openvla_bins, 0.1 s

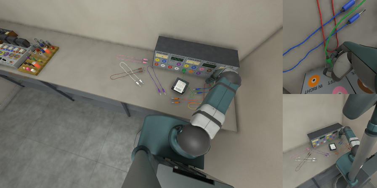R 696 -131 1028, 78 -12 62, -57 28 77, 4, tips 18 32 107, 18 58 108, 6 45 63. Base. Camera 1778, 0 -41 -91

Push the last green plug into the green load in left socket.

129 127 128 128 128 128 0 128 128 128 128 128 128 128 128 128 128 128 128
